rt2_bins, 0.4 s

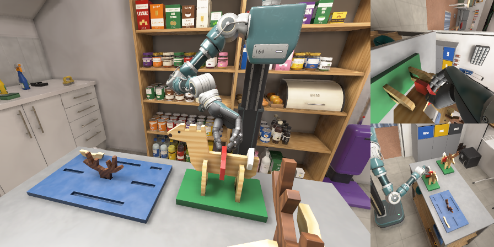R 519 -116 157, 77 2 -64, -16 97 -17, 12, tips 16 31 125, 21 60 126, 4 57 126, -13 54 122, -28 54 110. Base. Camera 959 -106 425, -87 -27 -41, -29 96 0

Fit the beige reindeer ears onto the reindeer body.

0 122 100 146 132 127 95 141 127 118 127 128 139 127 128 142 127 128 146 128 128 142 128 128 128 128
